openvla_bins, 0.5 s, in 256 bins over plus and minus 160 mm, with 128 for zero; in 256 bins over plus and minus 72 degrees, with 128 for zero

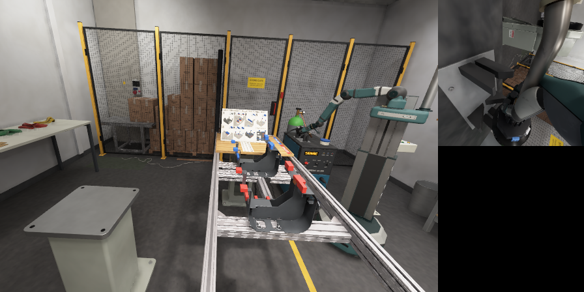R 976 -155 2111, 18 24 95, -98 14 15, 5, tips 20 40 122, 21 52 124, 5 70 130. Base. Camera 517, 5 -94 -34

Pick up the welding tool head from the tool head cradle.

128 121 126 130 127 127 0 128 129 128 128 128 127 128 129 127 128 128 128
